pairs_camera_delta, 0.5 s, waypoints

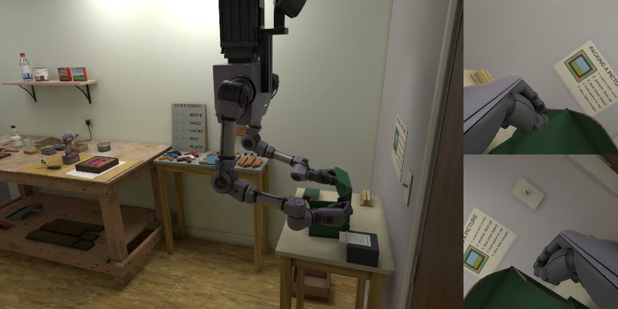R 465 201 1300, 71 -30 63, 70 21 -69, 0, tips 15 43 124, 21 52 126, 5 49 125, -11 40 63, -27 37 58. L 515 115 1543, 34 24 -91, -94 14 -31, 0, tips 15 -39 124, 21 -52 126, 5 -53 124, -11 -40 63, -27 -38 56. Base. Camera 811, -4 -95 -32

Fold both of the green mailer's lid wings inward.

R: position x=+3 y=+2 z=-6 rotation rx=-1.5 ry=-2.3 rz=-1.3 grip=+23 thumb thumb_x=+0 thumb_y=-19 thumb_z=+1 index index_x=+2 index_y=+17 index_z=+1 middle middle_x=+0 middle_y=+21 middle_z=+3 ring ring_x=+0 ring_y=+0 ring_z=+1 little little_x=+0 little_y=+0 little_z=+0 | L: position x=-1 y=+2 z=-1 thumb thumb_x=+0 thumb_y=+0 thumb_z=+0 index index_x=+0 index_y=+0 index_z=+0 middle middle_x=+0 middle_y=+0 middle_z=+0 ring ring_x=+0 ring_y=+0 ring_z=-1 little little_x=+0 little_y=+0 little_z=-1 | base forward=+0 left=+0 turn_left=+0.0
